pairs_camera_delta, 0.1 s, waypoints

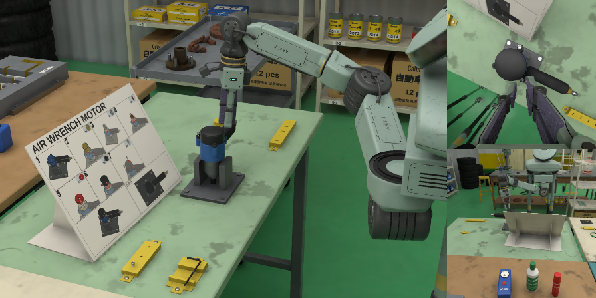R 11 -79 1760, -8 92 38, -9 -38 92, 18. Base. Camera 905, -1 -89 -45

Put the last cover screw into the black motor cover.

position x=-21 y=+6 z=-42 rotation rx=+0.1 ry=+5.0 rz=+1.4 grip=-1 | base forward=+0 left=+0 turn_left=+0.0
